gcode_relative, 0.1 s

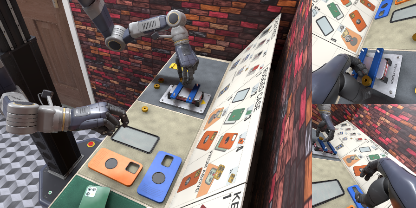R 436 -139 143, 39 35 -85, 63 57 53, 37, tips 15 20 125, 24 73 125, 6 73 125, -10 40 66, -21 39 59. L 497 265 67, 0 0 -100, -72 70 0, 34, tips 14 -23 124, 24 -71 125, 6 -71 125, -10 -40 59, -22 -40 53. Base. Camera 755 -508 635, -34 67 -66, 91 42 -3

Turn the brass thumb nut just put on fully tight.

T1 G91 G1 X0.0 Y0.0 Z0.0 A0.0 B0.0 C0.0 S37.1
T2 G91 G1 X0.6 Y0.5 Z0.2 A-0.1 B-0.2 C11.7 S34.7
T2 M100 (little) 1.3 1.1 4.5
